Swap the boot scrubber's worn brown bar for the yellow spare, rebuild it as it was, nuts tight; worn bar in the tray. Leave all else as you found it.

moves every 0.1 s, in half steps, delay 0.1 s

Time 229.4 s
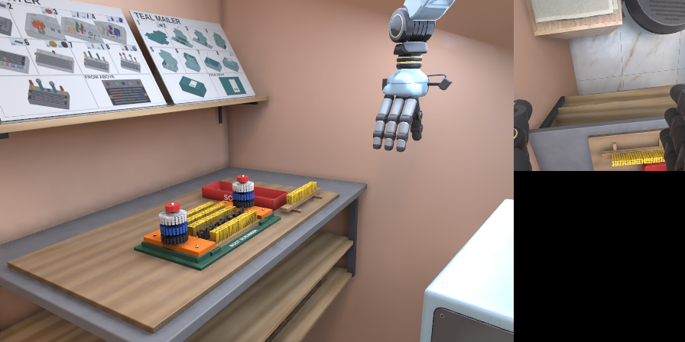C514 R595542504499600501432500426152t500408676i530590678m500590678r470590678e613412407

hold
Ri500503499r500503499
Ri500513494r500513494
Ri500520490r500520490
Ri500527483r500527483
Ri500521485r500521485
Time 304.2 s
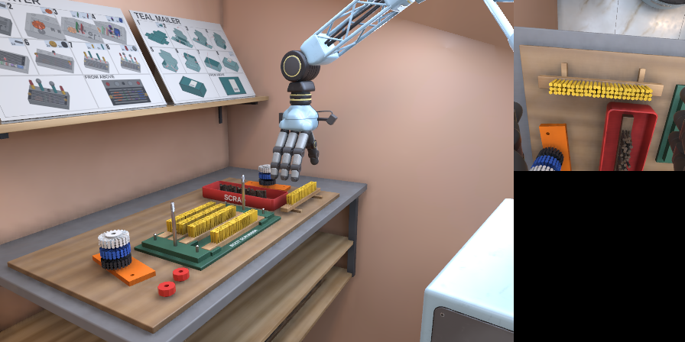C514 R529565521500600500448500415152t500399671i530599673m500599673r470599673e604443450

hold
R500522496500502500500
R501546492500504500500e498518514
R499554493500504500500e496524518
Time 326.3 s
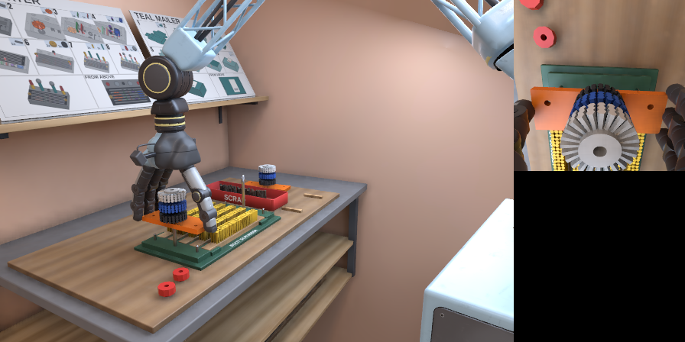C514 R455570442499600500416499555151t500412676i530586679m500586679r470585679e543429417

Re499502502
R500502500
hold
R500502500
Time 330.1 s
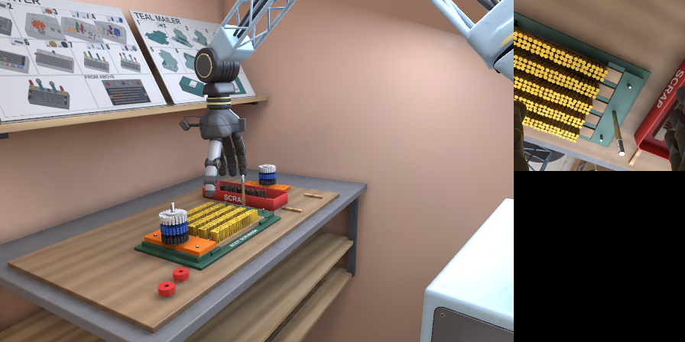C514 R478563495500600499536501593152t500403673i530595675m500595676r470595675e547433425

R544488601503574499500e499526532
R546488604501574498500
R544488601501576498500
R543488600503576499500
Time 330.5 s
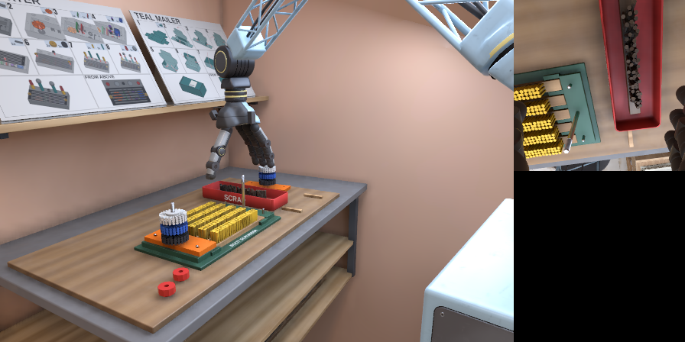C514 R486560514500600499576500565152t500403673i530595675m500595676r470595675e546438430

R544488601503576499500
R544488603503574499500
R544488603503574499500
R544488601503574499500
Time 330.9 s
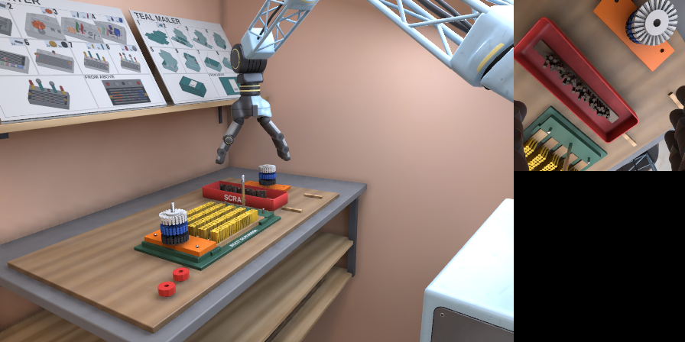C514 R496557539501600499600499507152t500403673i530595675m500595676r470595675e544450441

R543488598501574498500
R541494593501568498500
R532514571503550499500
R520534544503532499500
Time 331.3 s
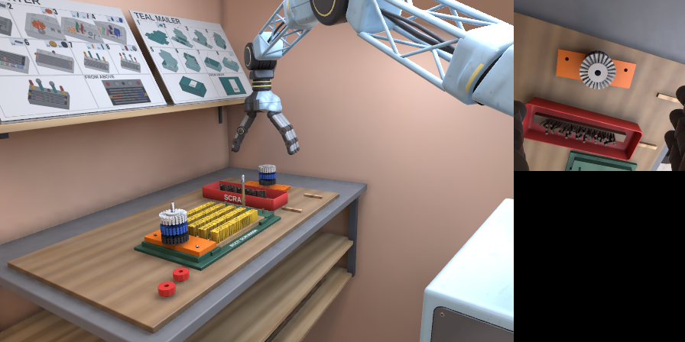C514 R505557558501600499591498459152t500403673i530595675m500595676r470595675e544466452

R509550519502516501500
R502556505
R500536500
hold
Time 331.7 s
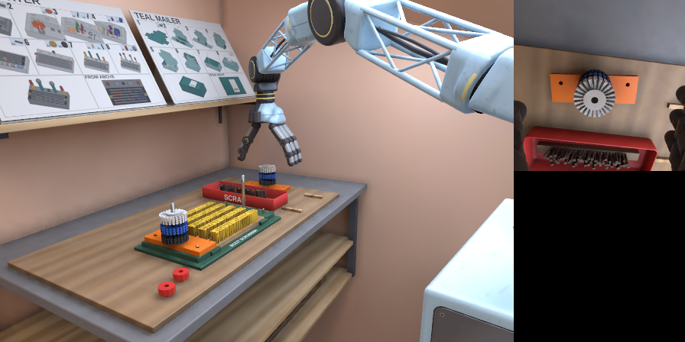C514 R506567561501600499588499453152t500403673i530595675m500595676r470595675e543472455

hold
hold
R496522500t500503502i500499501m500497502e504508506
R494544499t500502501i500501500m500499500
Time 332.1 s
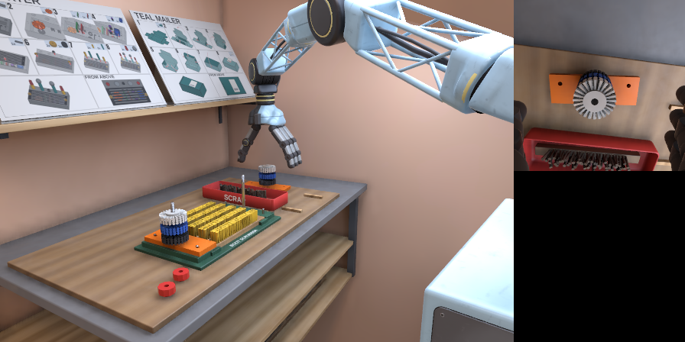C514 R505568560501600499588499453152t500403673i530595675m500595676r470595675e543472455

R494558499500498500500t500506503i500498501m500497501r500499501
R492556499t500502501r500500501
R494550499i500496502r500497502
R497544501t500503502i500496502m500498501r500498501
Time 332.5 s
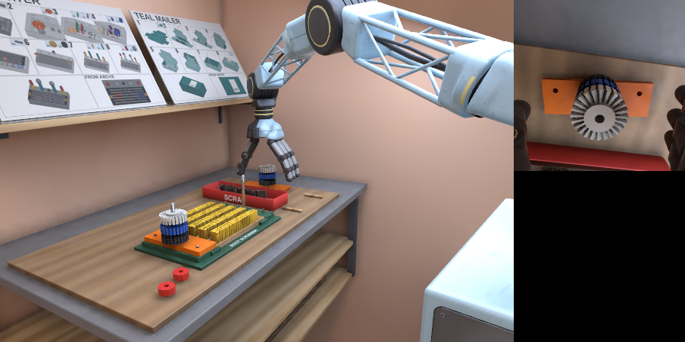C514 R504579560501600499589499454152t500406675i530594676m500592677r470595676e542476457

R500538500t500510504i500494503m500495502r500495502
R501536498t500501500i500499500m500501500r500498501
R500522500t500497498i500501499m500502499
Rt500495498
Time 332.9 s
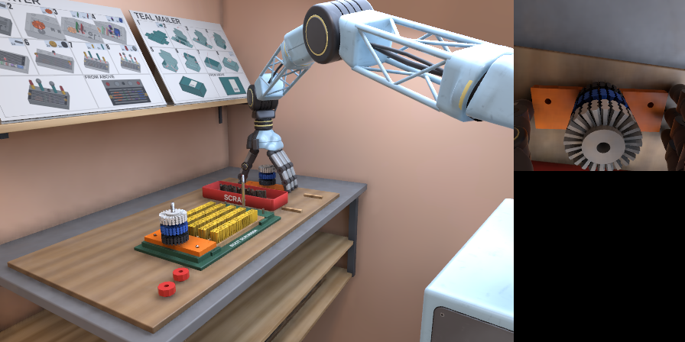C514 R504586561500600500589500454152t500410677i530590678m500591678r470592678e541480458

Rt500495498m500501500
Ri500501500
Rt500502500i500496501r500497500
Rt500506501i500493501m500496501r500494501
Rm500493501r500496501
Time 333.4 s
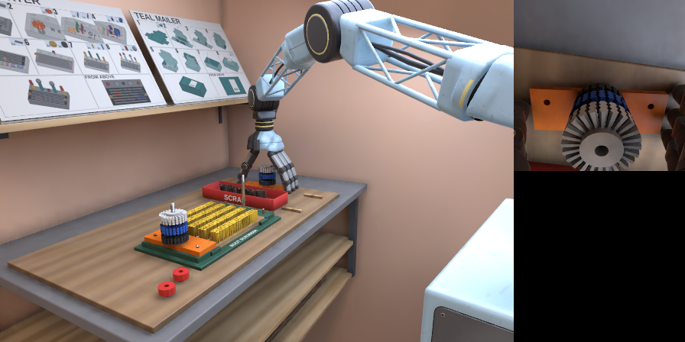C514 R504587561500600500589500454152t500406675i530590677m500593677r470590678e542480458

Rt500507501r500495500
R501504498i500500501m500495500
Rt500506503i500497501m500499501r500498501
Rt500510505i500494502m500497502r500497502
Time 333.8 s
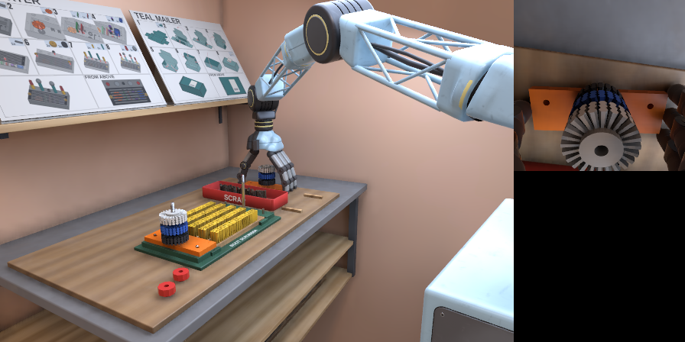C514 R504587561500600500589500454152t500409674i530587678m500587678r470586678e542480458

Rt500514506i500492502m500494503r500494503
hold
Rt500513504i500493502
Ri500493502
Rt500514504i500492502m500494502
R501504498t500515504i500491502m500493502r500494502
R501502498
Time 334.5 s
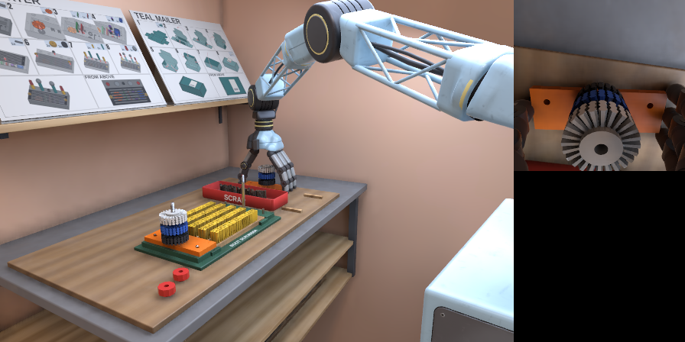C514 R504586561500600500589500454152t500411676i530585678m500586679r470585679e542480458

R501500498
R501498498
hold
R501498498
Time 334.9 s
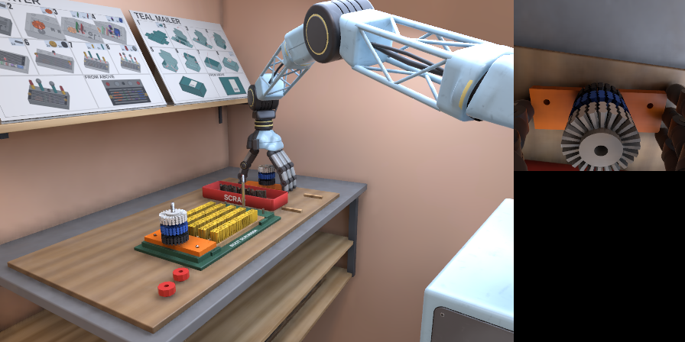C514 R504586560500600500589500454151t500411676i530585678m500586679r470584679e542480458

hold
hold
R500482500i500490503
R500464500
R500442500
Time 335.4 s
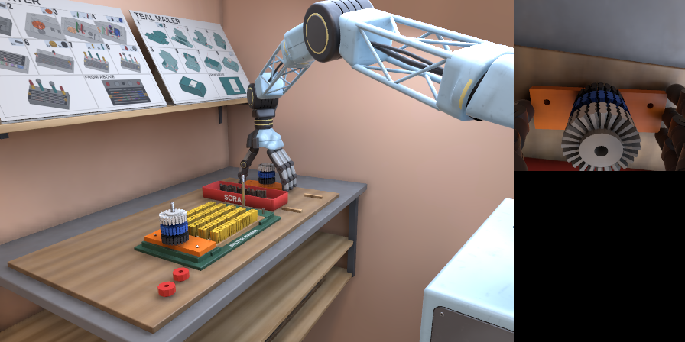C514 R504584560501600499589499454151t500411676i530585678m500586679r470584679e542479458

R501428498
R499412493
R495402482
R490410465500502500500
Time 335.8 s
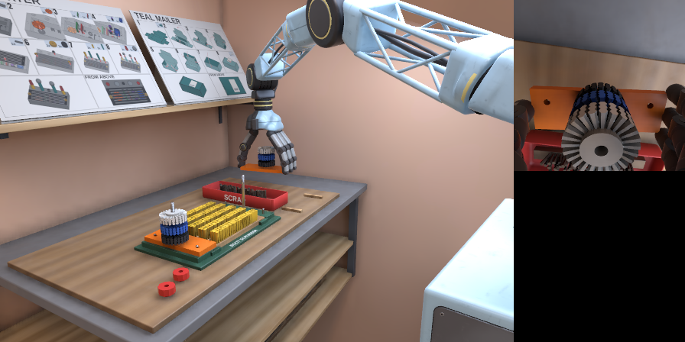C514 R504568559501600500589499454151t500411676i530585678m500586679r470584679e542472455

R487426446
R483446426500504500500
R477462409
R475480399498504499500
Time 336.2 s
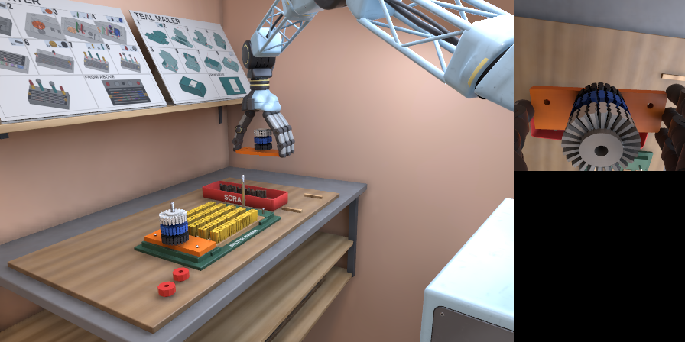C514 R501554546500600500588500452151t500411676i530585678m500586679r470584679e542456445

R473492394498504499500e497432433
R473498394498504499500t500514504i500489503r500495501
R473498394498504499500
R473498394498504499500
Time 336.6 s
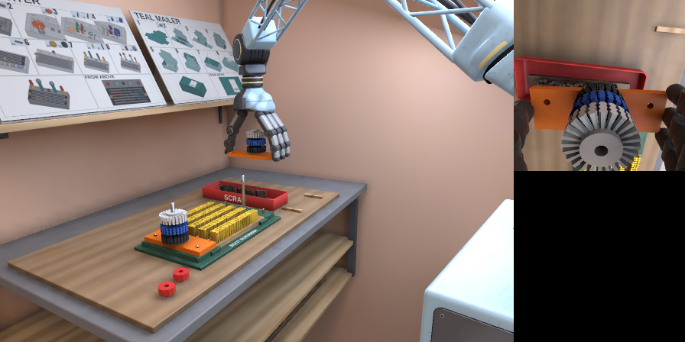C514 R495552524500600500586500449151t500411676i530585678m500586679r470584679e541440429

R473498394498504499500
R476498402500504500500
R478498411
R484500429497502501500
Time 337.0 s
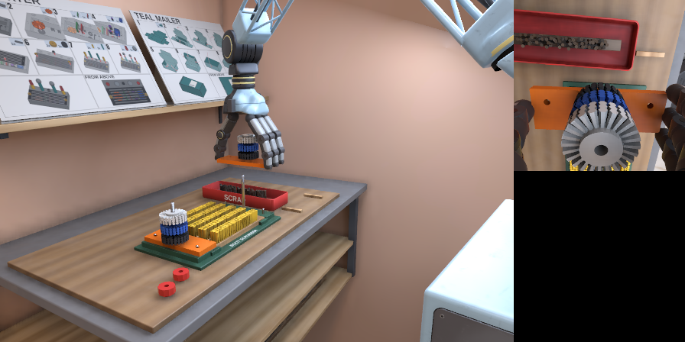C514 R489552499500600500584500446151t500411676i530585678m500586679r470584679e540428412

R488502449
R492512468498502499500
R495518482i500488503
R499516493
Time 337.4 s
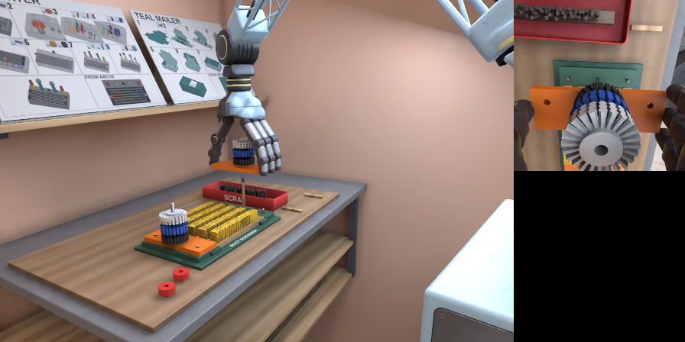C514 R487555491500600499584500445151t500411676i530585678m500586679r470584679e540426408

hold
hold
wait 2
R497502501
R493506501
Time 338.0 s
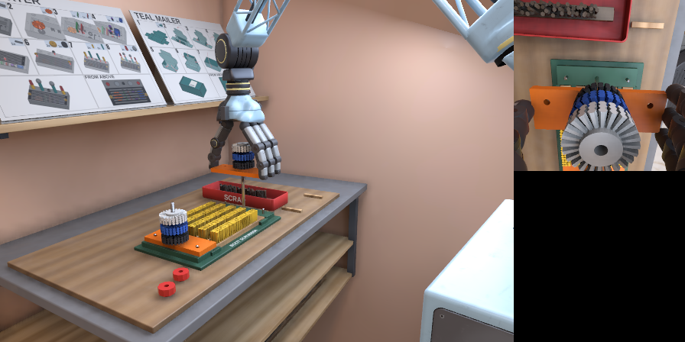C514 R487556491500600499584500445151t500411676i530585678m500586679r470584679e539426408

R494508499
R496508498502500501500
R500508500
R500508500
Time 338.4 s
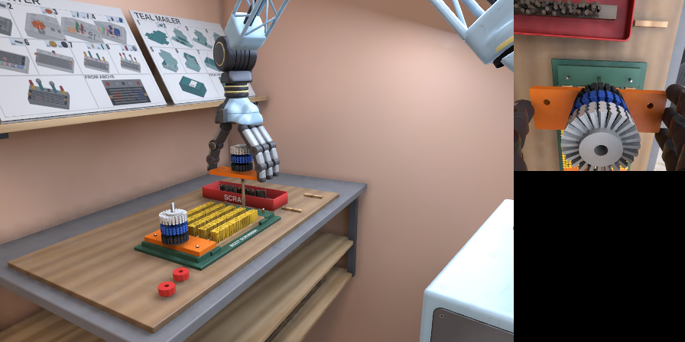C514 R486558491500600500584500445151t500411676i530585678m500586679r470584679e538427408

R499508502t500513504i500487504
R500508500
R500508500
R500508500
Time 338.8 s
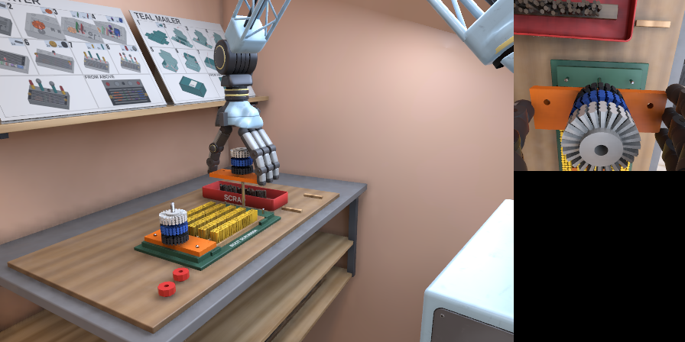C514 R486560491499600500584500445151t500411676i530585678m500586679r470584679e538428409

R500506500
R500506500
R500508500
R500508500
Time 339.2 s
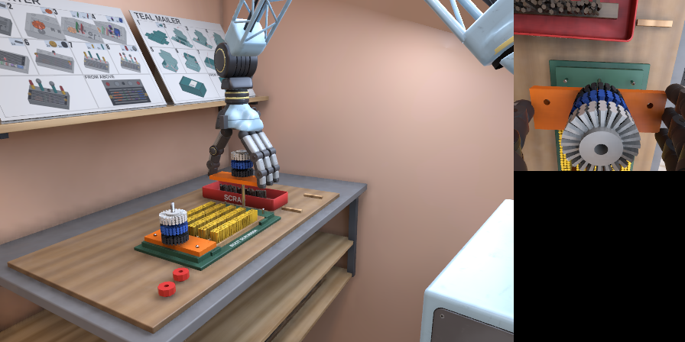C514 R486561491499600500584500445151t500411676i530585678m500586679r470584679e537428409

R500506500
hold
R499502502
hold
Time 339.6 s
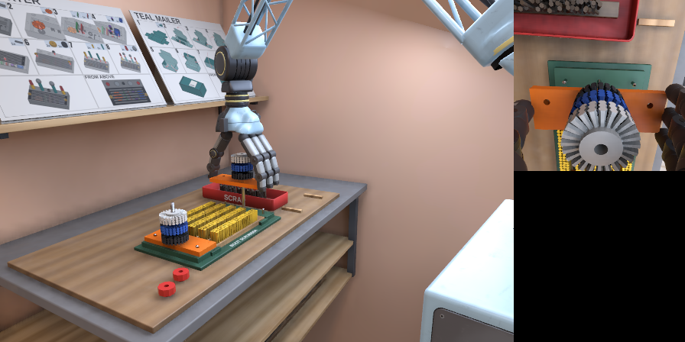C514 R486563491500600500584500445151t500411676i530585678m500586679r470584679e537429410

R498500499
hold
R499502497
R501502498
R503502499
R501502503
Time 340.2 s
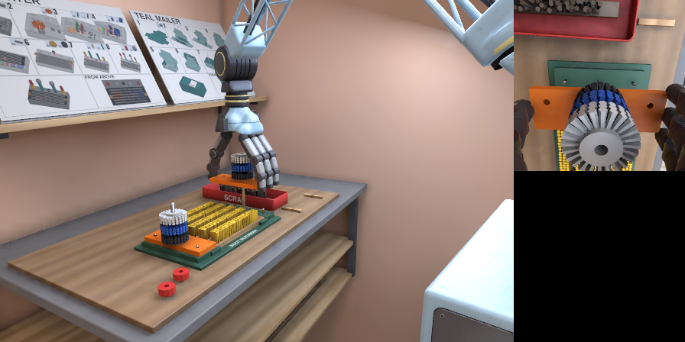C514 R486563491499600500584500445151t500411676i530585679m500585679r470584679e537429410

R501504503
R500506500
hold
R500506500
hold
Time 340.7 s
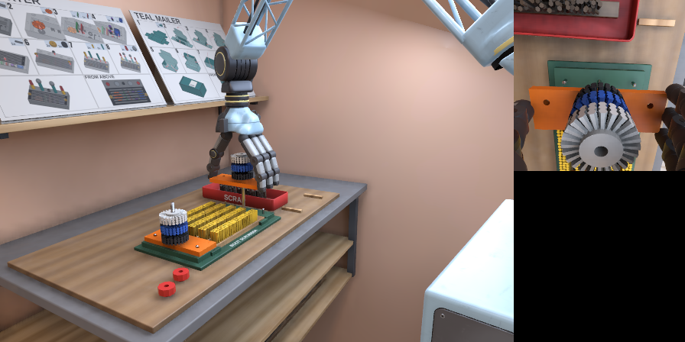C514 R486563491500600500584500445151t500411676i530585678m500585679r470584679e537429410

hold
R500504500
R500498500
R500494500
R500494500
R500496500
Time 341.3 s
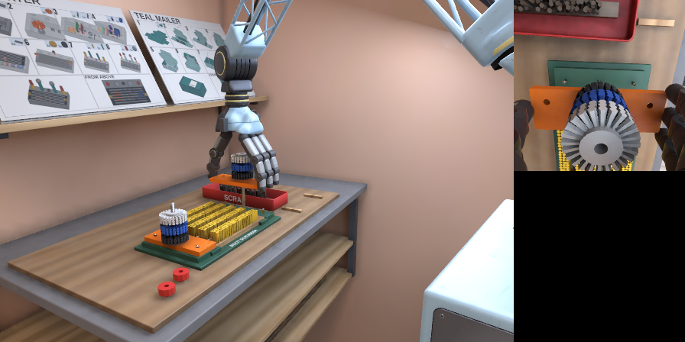C514 R486562491500600500584500445151t500411676i530584679m500585679r470584679e537429410

R500502500
R499504502
hold
R502500501
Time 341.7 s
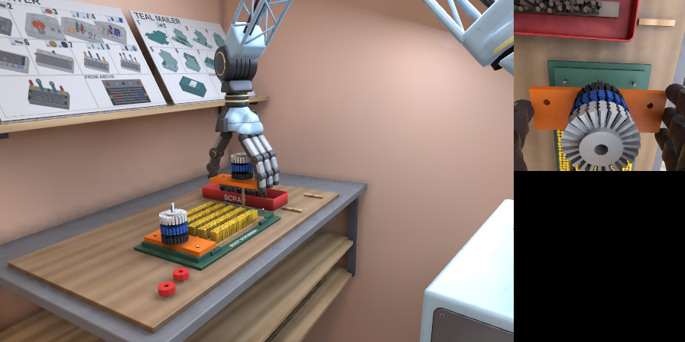C514 R486563491500600500584500445151t500411676i530585679m500585679r470584679e537429410

R503500499
R501502498
R499502497
R496500498
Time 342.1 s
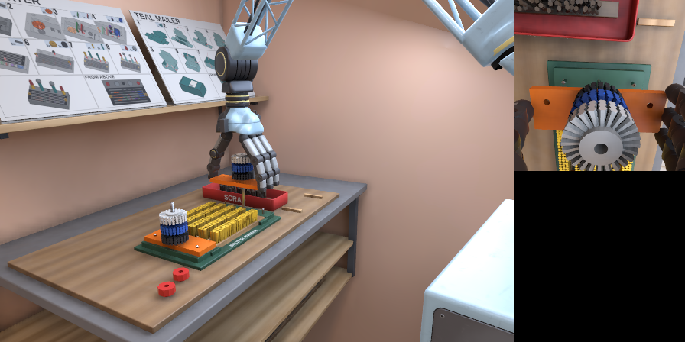C514 R486563491499600500584500445151t500411676i530584679m500585679r470584679e537429410

R497498501
R499500502
hold
R500502500e506500507
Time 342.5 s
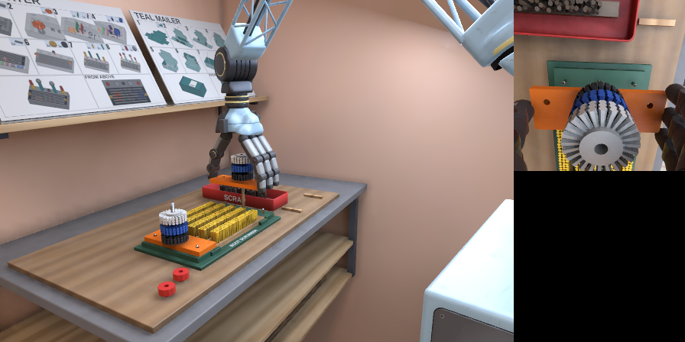C514 R486563491500600500584500445151t500411676i530585679m500585679r470584679e537429410

hold
R500502500t500512504i500486503m500494502r500496501
hold
hold
R500502500
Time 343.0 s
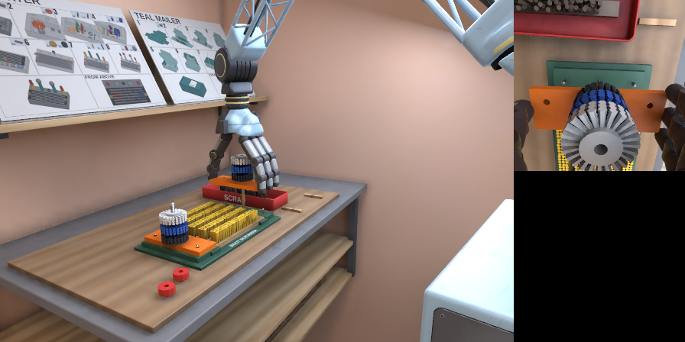C514 R486564491500600500584500445151t500411676i530584678m500585679r470584679e537429411

R502504501
R502506501
hold
R500502500
